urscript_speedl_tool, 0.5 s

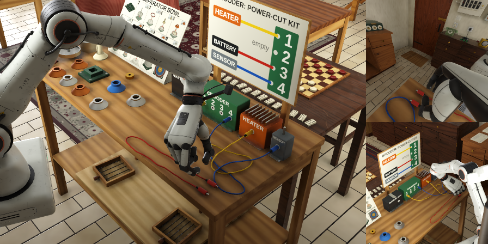R 59 882 975, 32 93 -17, -59 5 -81, 11, tips 25 43 155, 25 90 156, 9 62 105, -14 57 94, -30 56 84. Base. Camera 951, 0 59 81, 100 0 0

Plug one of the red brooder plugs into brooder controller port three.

speedl(in_tool([-0.026, 0.014, 0.049, -0.19, 0.09, 0.28]), a=5)
rq_move(234)
set_thumb([0.000, 0.000, 0.000])
set_index([0.000, 0.000, 0.000])
set_middle([0.000, 0.000, 0.000])
set_ring([0.000, 0.000, 0.000])
set_little([0.000, 0.000, 0.000])
set_base([0.000, 0.000, 0.000])
